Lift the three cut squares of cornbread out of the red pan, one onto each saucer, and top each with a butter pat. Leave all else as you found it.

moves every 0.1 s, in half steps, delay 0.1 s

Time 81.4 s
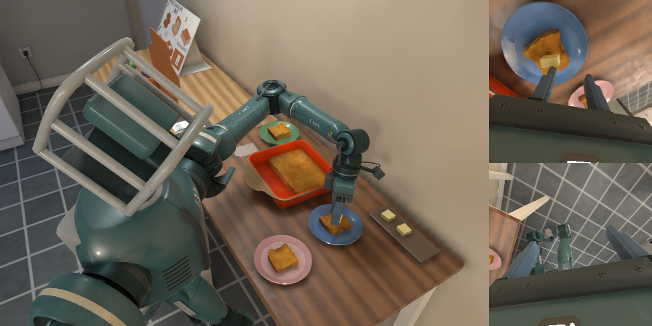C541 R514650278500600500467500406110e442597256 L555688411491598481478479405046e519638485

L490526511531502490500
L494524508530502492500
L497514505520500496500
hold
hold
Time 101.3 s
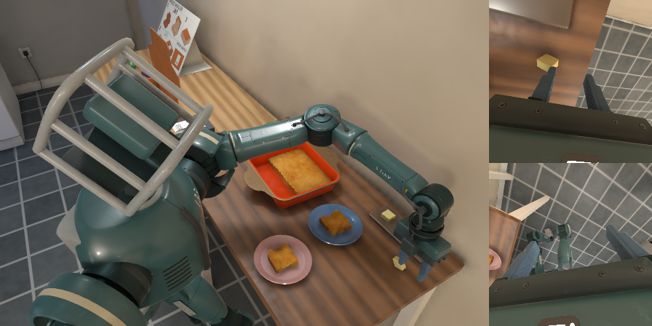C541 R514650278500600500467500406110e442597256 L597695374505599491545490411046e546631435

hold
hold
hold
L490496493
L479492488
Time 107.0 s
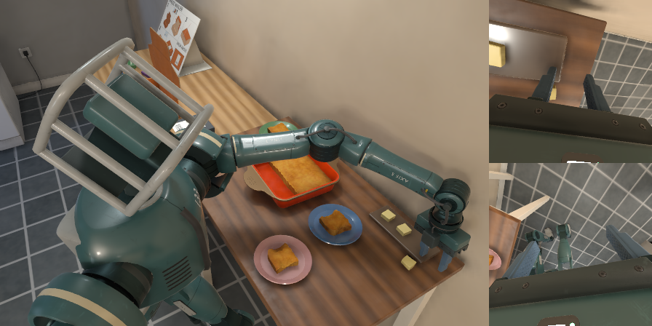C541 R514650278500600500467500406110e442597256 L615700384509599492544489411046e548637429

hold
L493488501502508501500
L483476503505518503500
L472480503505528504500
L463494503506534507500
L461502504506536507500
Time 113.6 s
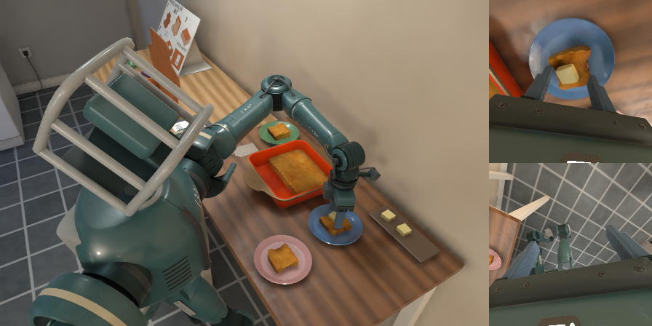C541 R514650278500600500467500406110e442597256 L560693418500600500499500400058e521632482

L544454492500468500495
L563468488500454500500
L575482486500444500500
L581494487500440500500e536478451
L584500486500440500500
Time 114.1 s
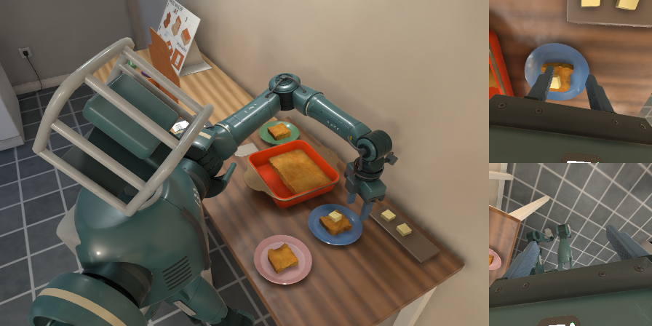C541 R514650278500600500467500406110e442597256 L576686415499600500540500408053e529627473

L584504486501442498500
L582510485501442498500
L582516485501440498500
L578522488498442499500
L569524490498448499500
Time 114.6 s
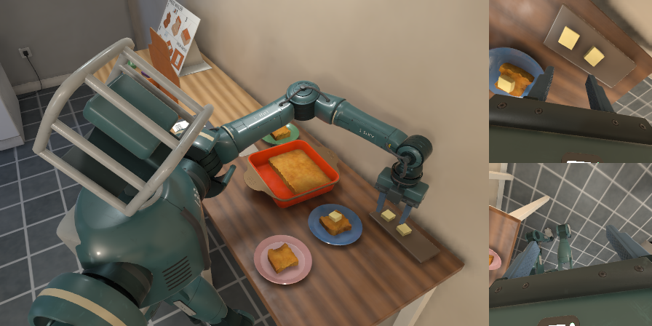C541 R514650278500600500467500406110e442597256 L598689411499600500581501442053e539627457

L557524491501458498500
L532516493501476498500
L512506499
hold
hold
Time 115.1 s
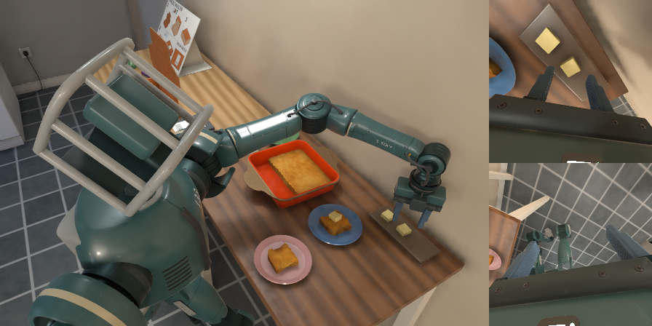C541 R514650278500600500467500406110e442597256 L606692410500600500591500459053e542630450

L500522500
L500540500500498500500
L499546502
L500534500
L500520500
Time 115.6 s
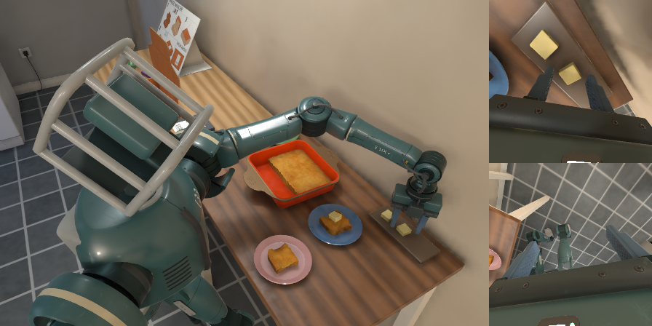C541 R514650278500600500467500406110e442597256 L606700410500600500592500460053e543633450

L500506500
hold
L500500500500500500483
L500500500
hold
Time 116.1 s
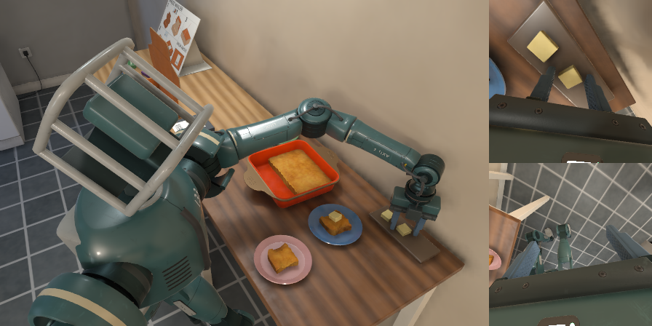C541 R514650278500600500467500406110e442597256 L606701410500600500592500460040e543633450

hold
hold
hold
L500486500
L500470500e496480498
L496456498
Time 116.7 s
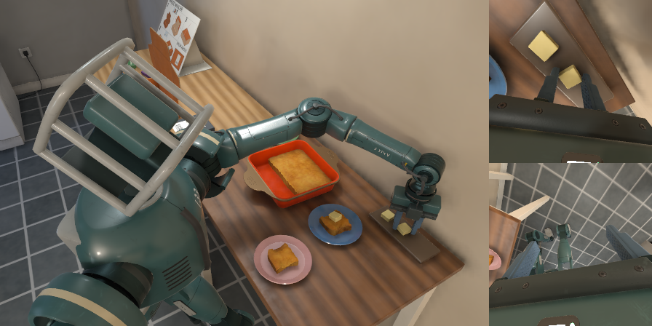C541 R514650278500600500467500406110e442597256 L606698410500600500592500460036e543632450

L486448496
L462444491
L437446484
L413464479
L397486474
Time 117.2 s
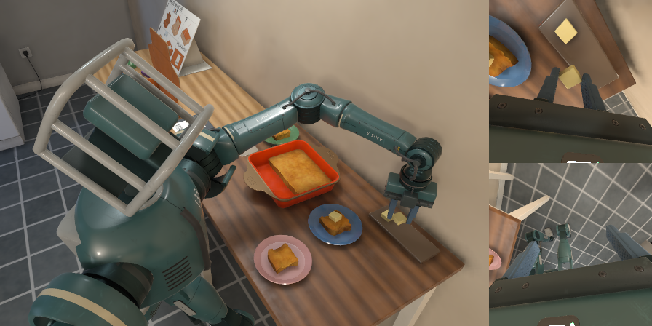C541 R514650278500600500467500406110e442597256 L593685407500600500592500460036e538624458

L391500473
L391502473e473488538
L389500473e477488531
L389500473e480488524
L387502472
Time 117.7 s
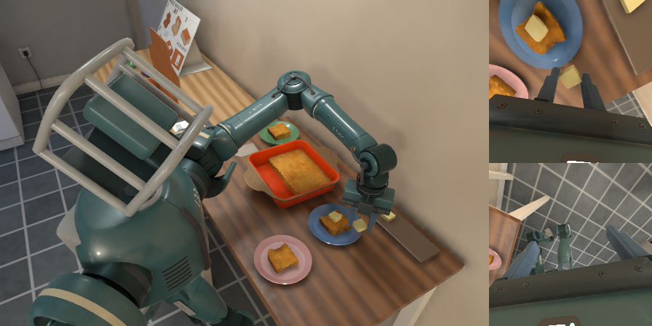C541 R514650278500600500467500406110e442597256 L564685400501600500592499460036e531621467

L389502473
L389502473
L389504473
L391510473e502482486
L397516474e509482476
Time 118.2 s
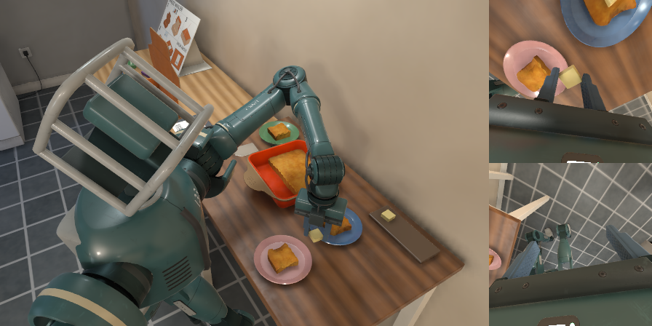C541 R514650278500600500467500406110e442597256 L535686393501600500592500460036e530618467

L412520476e512482470
L429520482
L459512490
hold
L498502499
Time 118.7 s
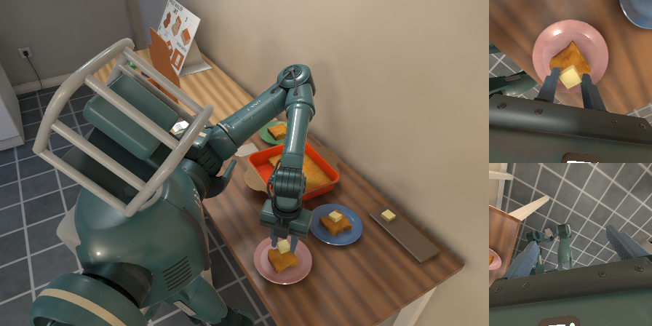C541 R514650278500600500467500406110e442597256 L520689389500600500592500460036e532615461

hold
L500504500
L500516500
L497532501
L497534501
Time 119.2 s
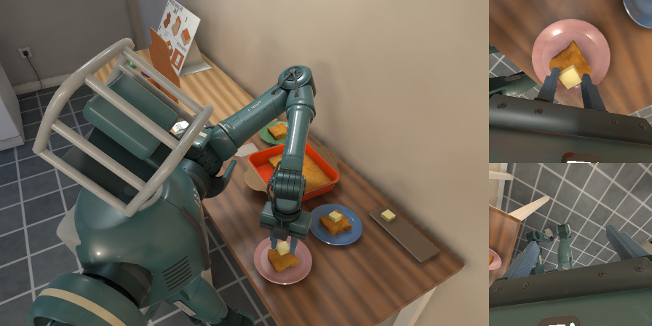C541 R514650278500600500467500406110e442597256 L520693389500600500592500460036e533617461

L499528502
L500516500
L500506500500500500518
hold
hold
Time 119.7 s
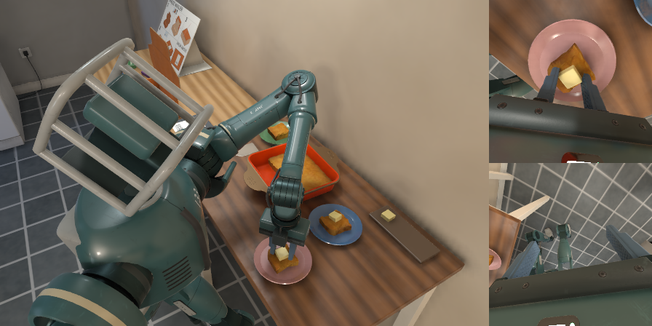C541 R514650278500600500467500406110e442597256 L520697390500600500592500460046e534619460

hold
hold
hold
L500500500500500500481
hold
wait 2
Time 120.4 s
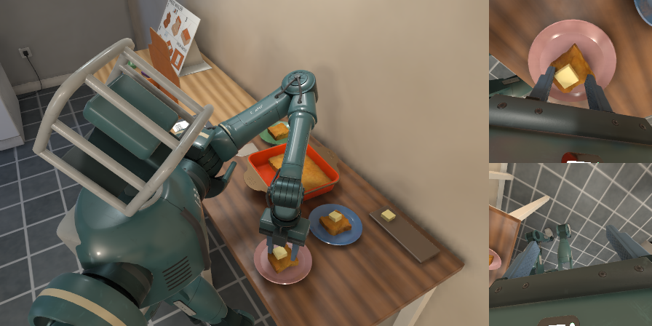C541 R514650278500600500467500406110e442597256 L520697390500600500592500460041e534619460

hold
hold
L500498500500508500500
L500496500500524500500
L502496501500552500500e499500502
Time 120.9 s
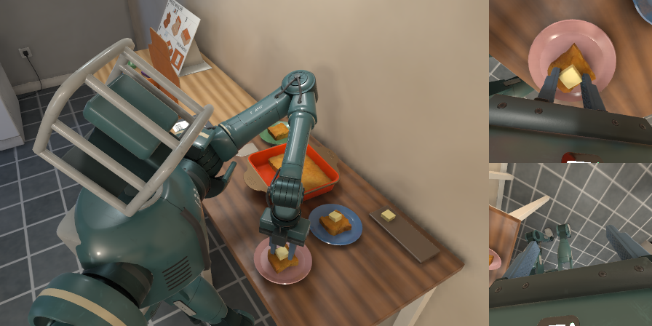C541 R514650278500600500467500406110e442597256 L520696390500600500588500453036e534619460

L502498501500584500500
L500500500500604500500
L498502499500612500500e504508502
L500500500500614500500
L500500500501614498500
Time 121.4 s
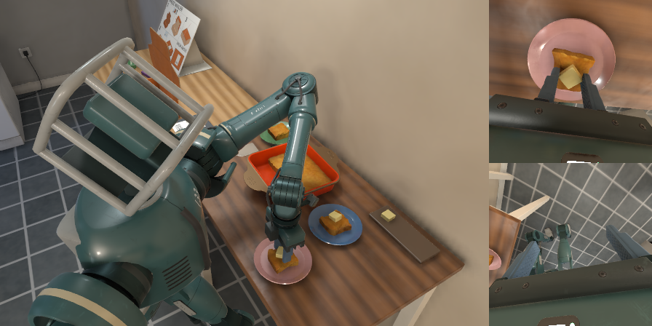C541 R514650278500600500467500406110e442597256 L520696390500600500518500402036e535621461

L501502498500598500500e503506499
L499502493500568500500
L499502493500538500500
L500502496500516500500
L501502498500504500510
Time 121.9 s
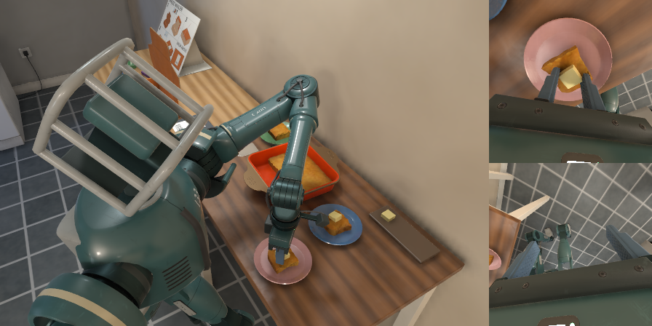C541 R514650278500600500467500406110e442597256 L520696389500600500464500407036e536622460

L500500500
hold
hold
hold
hold
L500478500500500500508
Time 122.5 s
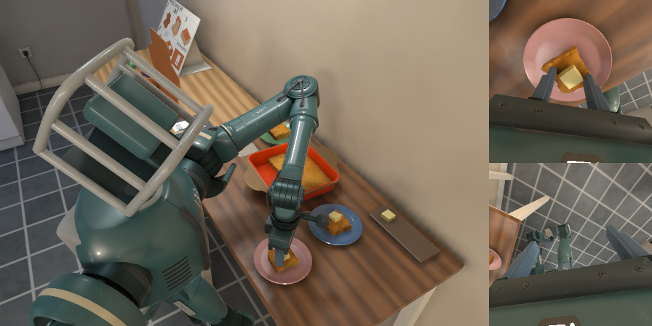C541 R514650278500600500467500406110e442597256 L520696389500600500464500407046e536622460

L504458502500498500500
L527464513500484500500
L553484523500466500500
L581494535500450500500
L595494542500442500500e475514544
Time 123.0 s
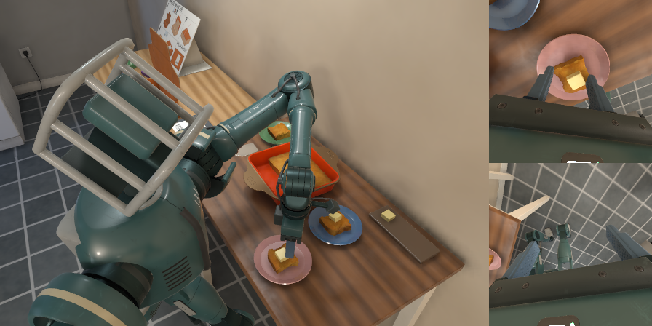C541 R514650278500600500467500406110e442597256 L530690393500600500485500401054e531623467

L602492546500438500500e477510536
L605492545500436500500e484510525
L605494545500436500500e491510515
L604494546501436498500e497506507
L604492546501436498500e504504497
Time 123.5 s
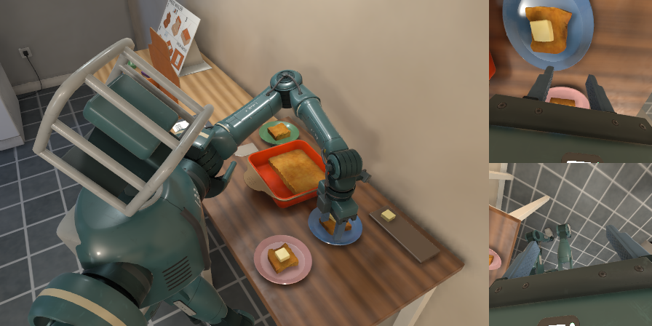C541 R514650278500600500467500406110e441597256 L558688405499600500542500409054e527625474

L605492545501436498500e510502489
L605494545500436500500e513496482
L605498545500436500500
L603506544501436498500
L598518541503440499500
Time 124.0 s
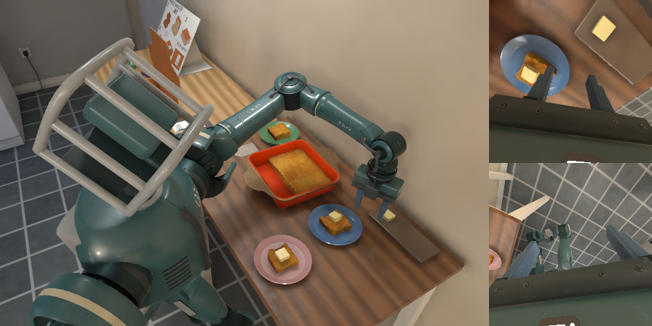C541 R514650278500600500467500406110e441597256 L585687417499600499585500448054e531625469

L583526534501448498500
L565526526501458498500
L537516515501476498500
L514506502501492498500
hold
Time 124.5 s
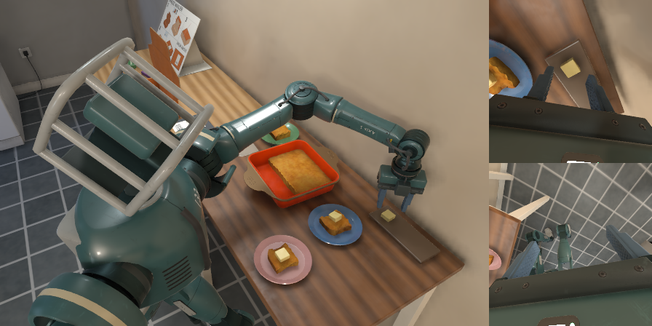C541 R514650278500600500467500406110e442597256 L599692423499600500597501476054e536628463

hold
L498522499
L498542499
L500546500500498500500
L500534500
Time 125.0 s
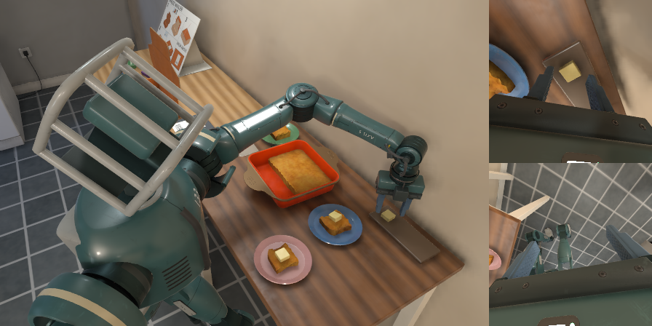C541 R514650278500600500467500406110e442597256 L599698422500600500597500476054e537630463

L500518500
hold
hold
L498500499500500500482
hold
L500500500
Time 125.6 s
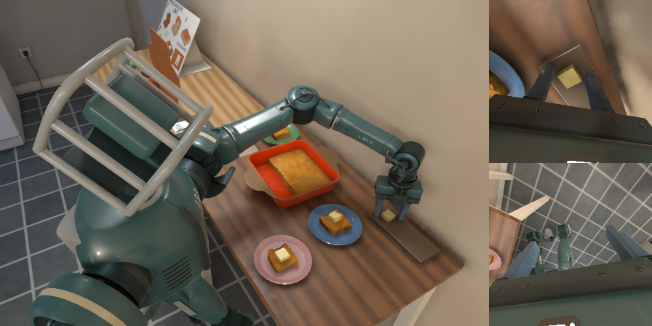C541 R514650278500600500467500406110e442597256 L599701422500600500597500477049e537631463

hold
hold
hold
L500488500
L500476500
L500462500
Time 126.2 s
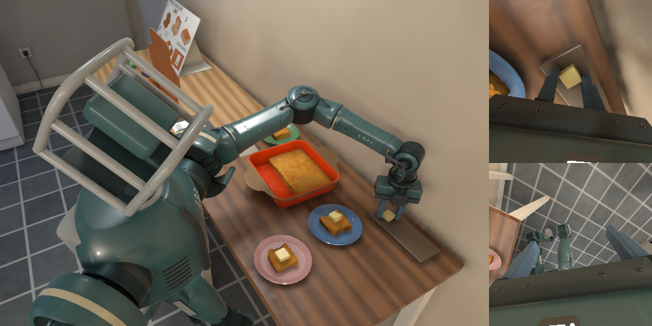C541 R514650278500600500467500406110e442597256 L599699422500600500597500477036e537630463

L500452500
L500444500e495474497
L500444500
L500464500
L501486498
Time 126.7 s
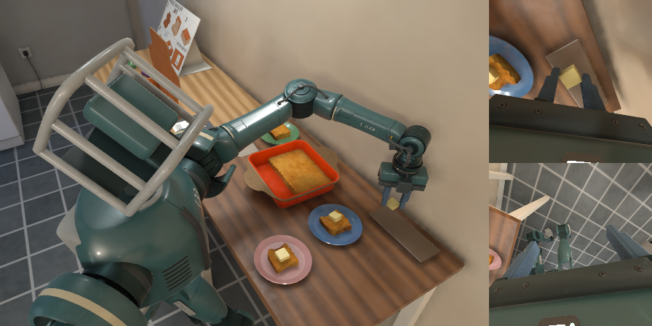C541 R514650278500600500467500406110e442597256 L599686422500600500597500477036e535625463

hold
hold
B499500501
B496501509
B489501524
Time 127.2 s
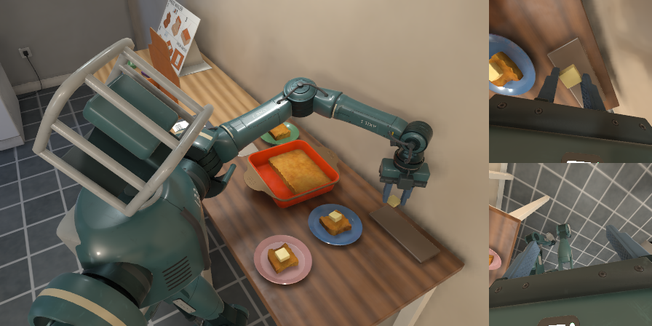C541 R514650279500600500468500405110e442597257 L598686424500600500597500478036e534625464

B481502542
B474502556
B470503564
B468503568
B469503567
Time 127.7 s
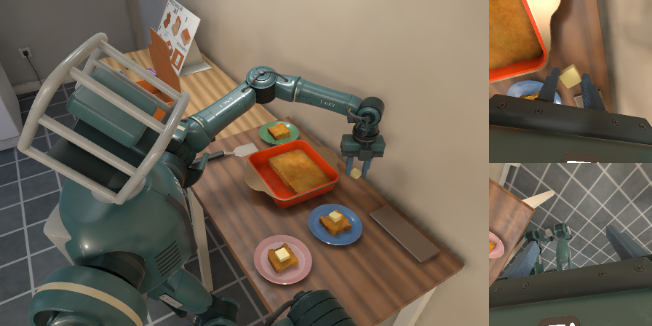C541 R519650301500600500488500401110e453597264 L573686460500600500600500498036e502625486

B472502560
B478502548
B485501533
B493501516
hold
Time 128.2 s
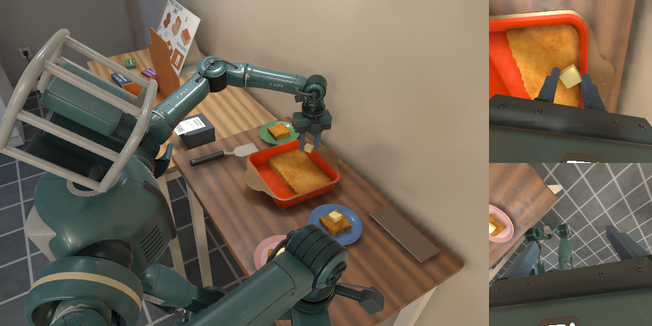C541 R520650318500600500503500400110e461597272 L548685483500600500599500513036e474625498

hold
hold
hold
hold
L487500532
L471500566
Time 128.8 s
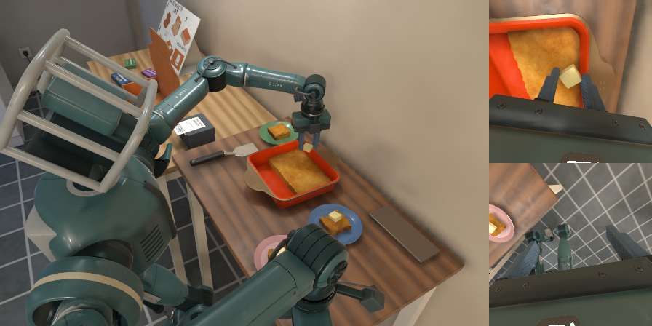C541 R520650318500600500503500400110e461597272 L548686483500600500599500513036e474626499

L461500588
L459500593
L460502596
L460504596
L459508593
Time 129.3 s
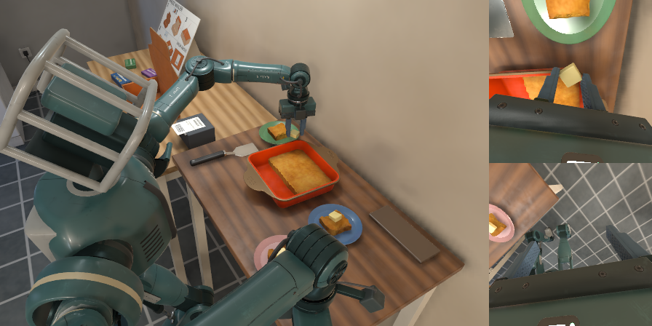C541 R520650318500600500503500400110e461597272 L538686507500600500599500513036e462630507

L461512588e470510517
L467516575e479508512
L475516559
L485510533
L494502513
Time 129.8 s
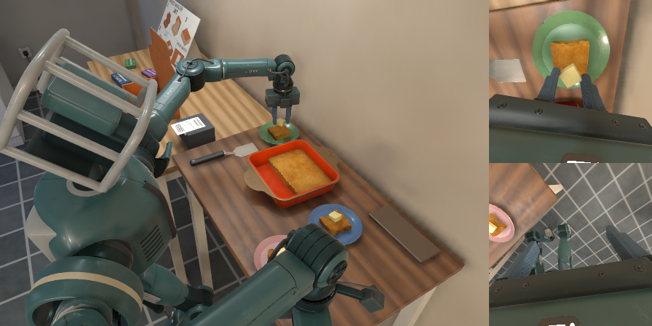C541 R520650318500600500503500400110e461597272 L530689527500600500599500513036e456633511

hold
hold
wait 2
L503500499
hold
L501500498
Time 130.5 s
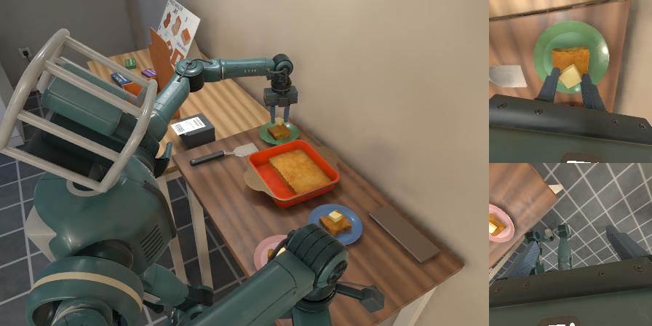C541 R520650318500600500503500400110e461597272 L530689527500600500599500513036e456632511

L501500498500498500500
L500500500
hold
L500508500
L499522497
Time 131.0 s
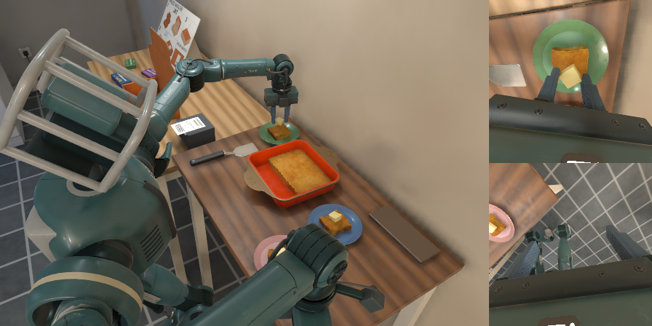C541 R520650318500600500503500400110e461597272 L530689527500600500599500514036e456633511

L499530497
L499528497
L499520497e501512503
L500510500e499510502
L499502502500500500514
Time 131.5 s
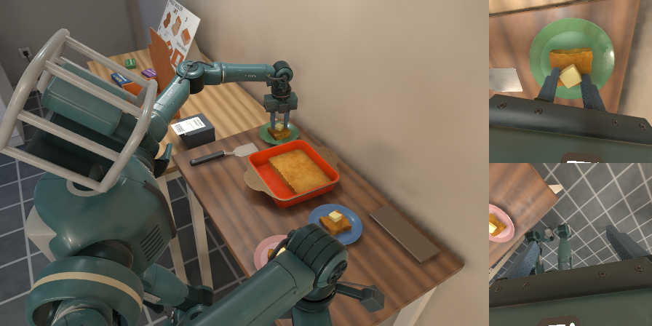C541 R520650318500600500503500400110e461598272 L530695526500600500599500514036e456635511

hold
hold
hold
hold
hold
L502496501501500487500
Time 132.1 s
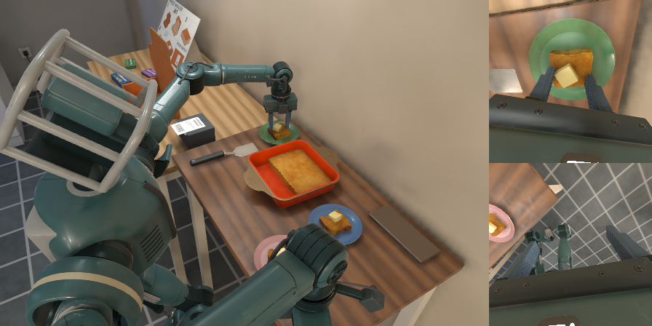C541 R520650318500600500503500400110e461598272 L530695526500600500599500514050e456635511

L504494500504500473500
L504492502504500467500
L504492500504500467500
L504492500504500467500
L503492499504500469500
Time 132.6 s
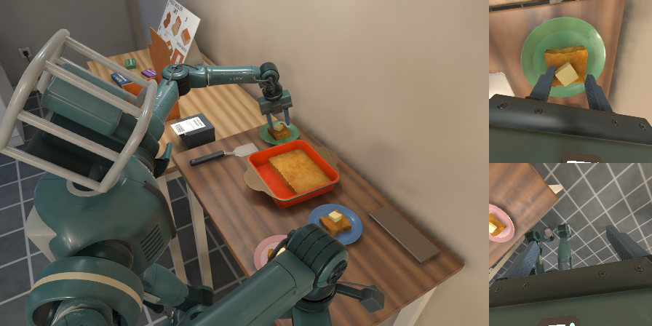C541 R520650318500600500503500400110e461598272 L531693527527596504595472513050e441640516

L500496500502500481500
hold
hold
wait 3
L494498499500500500508
L487498499
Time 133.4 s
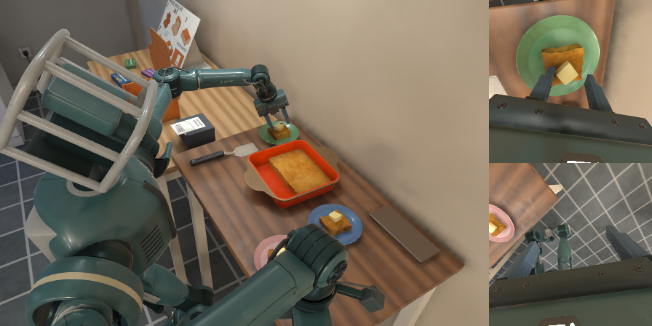C541 R520650318500600500503500400110e461598272 L531693526535593505593464513050e436643517

L489498499
hold
hold
hold
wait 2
L502504501499500513500
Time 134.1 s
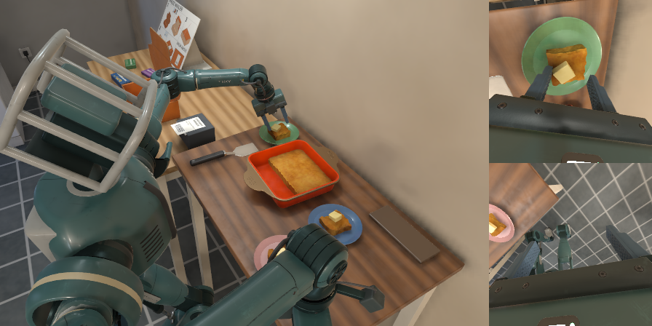C541 R520650318500600500503500400110e461598272 L529692526535593505593464513058e434643517

L502508501496500527500
L503510499496500533500
L501510498496500533500
L500508500496500533500
L500508500496500531500
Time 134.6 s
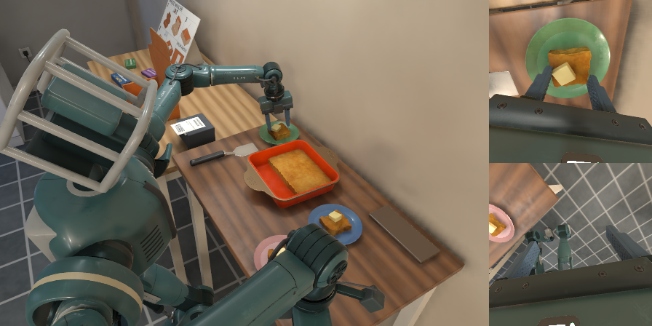C541 R520650318500600500503500400110e461598272 L529695527508600501599492514058e450637513

L503504499498500519500
hold
hold
hold
L500500500500500500478
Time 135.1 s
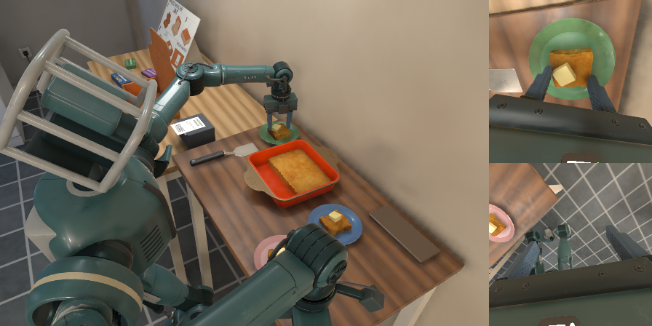C541 R520650318500600500503500400110e461598272 L530695526500600500599500514058e456636511

hold
hold
hold
hold
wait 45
L500500500500508500500
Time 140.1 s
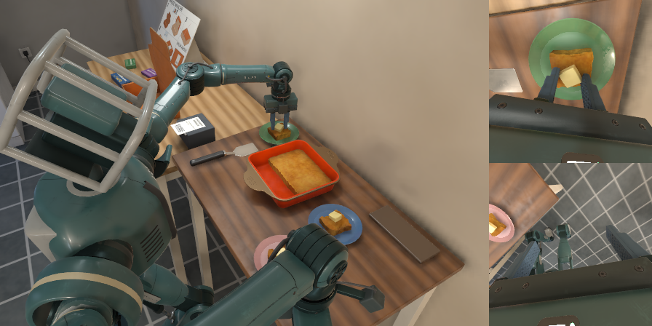C541 R520650318500600500503500400110e461598272 L530695526500600500599500514036e456636511

L500498500500524500500
L500496500500546500500
L500498500500568500500e503494499
L500500500500584500500
L500498500500588500500
